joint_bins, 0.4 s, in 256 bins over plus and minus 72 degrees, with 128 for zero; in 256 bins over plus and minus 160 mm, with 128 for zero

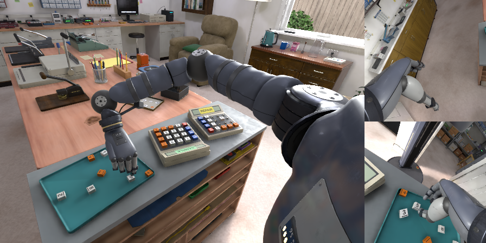R joints 92 50 -112 80 130 -85 -116, 477 -281 58, 0 0 -100, -73 68 0, 14, tips 15 27 124, 15 67 125, 7 43 75, -10 40 66, -21 39 60. L joints 88 51 -61 120 68 -99 61, 504 197 294, 0 0 -100, -100 0 0, 96, tips 15 12 123, 21 -106 124, 4 -106 125, -13 -107 122, -28 -104 102. Torso joints 615. Base. Camera 255 123 534, 13 -83 -55, -98 -19 6

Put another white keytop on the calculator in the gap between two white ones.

126 126 128 126 127 128 125 35 128 128 128 128 128 128 128 128 128 128 128 128 128 128 128 128 128 128 128 128 128 128 255 128 128 128 128 128 128 128 128 128 128 128 128 128 128 128 128 128 128 128
